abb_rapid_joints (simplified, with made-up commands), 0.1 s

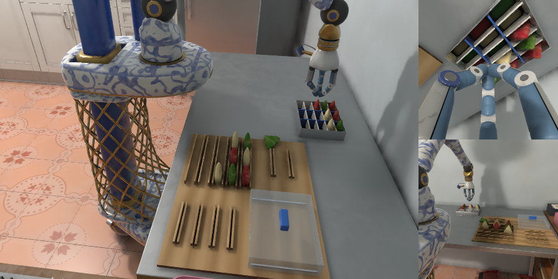R joints 1 45 -9 88 11 45 -34, 592 -61 129, 5 2 -100, 94 33 5, 0, tips 0 -8 147, 7 4 147, -6 4 147. Torso joints 579. Base. Camera 354 -1044 629, -10 80 -60, 99 13 2
MoveAbsJ [0.8,44.9,-9.3,88.3,11.1,45.3,-34.4], v10, fine, tool0;
g_MoveTo 0.0;
Set_thumb [0.0,-7.8,146.5];
Set_index [6.8,3.8,146.7];
Set_middle [-6.2,3.7,146.6];
Set_torso [578.7];
Set_base [0.0,0.0,0.0];

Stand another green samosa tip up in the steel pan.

MoveAbsJ [1.0,44.6,-9.1,88.8,11.2,44.7,-34.6], v20, fine, tool0;
Set_thumb [0.0,-4.1,144.9];
Set_index [1.5,1.2,144.0];
Set_middle [-0.9,0.4,143.9];
Set_base [-0.1,-0.1,0.0];
